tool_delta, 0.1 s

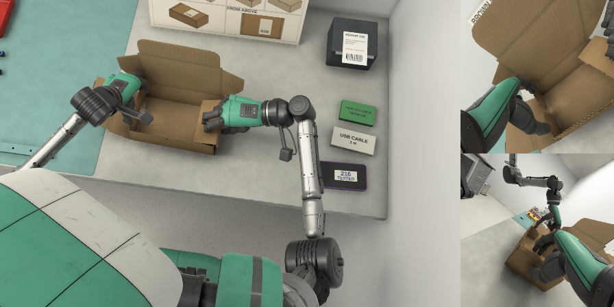R -8 967 418, -50 86 8, -86 -50 5, 32, tips 15 23 124, 24 70 125, 6 70 125, -10 40 66, -21 39 60. L -206 952 474, 0 100 3, -28 3 -96, 79, tips 14 0 124, 24 -93 126, 6 -96 125, -10 -40 66, -21 -39 60. Base. Camera 1829, 2 94 34, 100 -3 0

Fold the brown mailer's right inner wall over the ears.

R499500501500500500499t500500500i500499500m500500500l500500500 L499502506499500501450t502463497i499518500m500520498r500500497l501500497 B500500500
